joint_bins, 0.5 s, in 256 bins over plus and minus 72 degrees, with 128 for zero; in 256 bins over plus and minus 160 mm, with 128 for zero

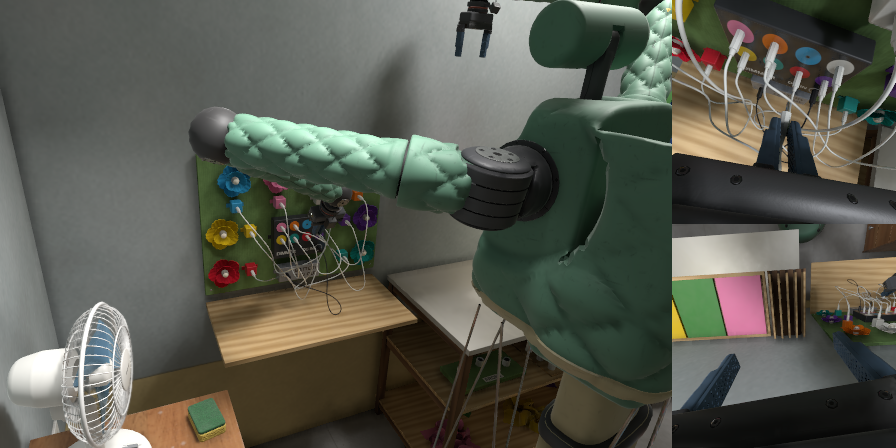R joints -19 135 40 101 -46 93 -144, 660 -338 883, 0 0 -100, 0 100 0, 110. L joints 98 43 -123 118 44 -58 -90, 765 165 303, 55 -3 -83, -6 -100 0, 10. Torso joints 901. Base. Camera -402 910 906, 76 -53 -38, -56 -83 5

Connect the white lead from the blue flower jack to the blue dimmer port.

128 128 128 128 128 128 128 255 125 124 129 116 124 139 120 1 128 128 128 128
